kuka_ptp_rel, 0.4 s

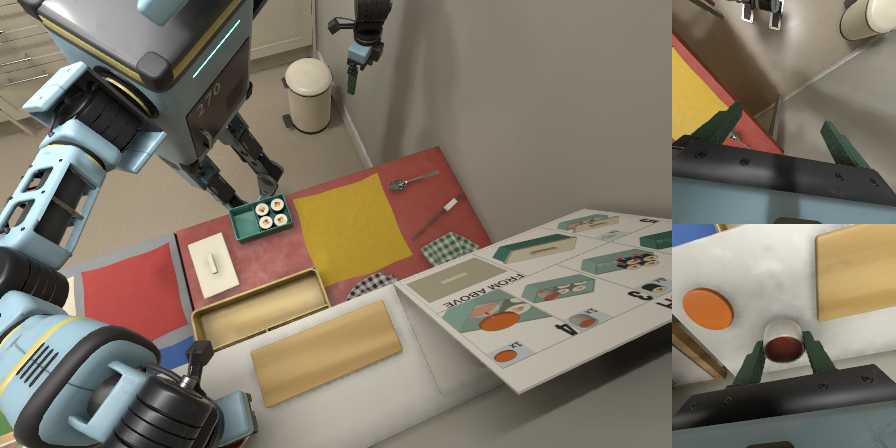R joints 138 63 -107 69 -93 97 -135, 517 -580 404, 19 -18 -97, 68 73 0, 51. L joints -22 134 29 130 109 -56 59, 359 266 232, 0 -1 -100, 1 100 -1, 110. Torso joints 484. Base. Camera 578 -406 964, -11 31 -94, 90 44 4

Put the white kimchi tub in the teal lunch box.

R: PTP_REL {A1 2.00, A2 2.40, A3 0.82, A4 6.66, A5 -0.07, A6 2.75, A7 4.03}
R: GRIP(47.5)
L: PTP_REL {A1 -0.05, A2 0.03, A3 0.03, A4 -0.06, A5 0.02, A6 0.00, A7 -0.03}
